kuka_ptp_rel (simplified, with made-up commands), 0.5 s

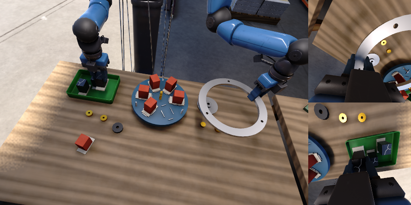R joints -1 -13 118 0 -105 12, 352 -210 130, 0 0 -100, -19 -98 0, 35. L joints 29 17 92 0 -109 -9, 478 436 176, 0 0 -100, 33 -94 0, 29. Torso joints 823. Base. Camera 838 -37 673, -54 9 -83, 4 100 8

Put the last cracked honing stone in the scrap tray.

R: PTP_REL {A1 -0.77, A2 -1.18, A3 -2.06, A4 -0.85, A5 4.44, A6 1.09}
R: GRIP(24.3)
L: GRIP(17.8)
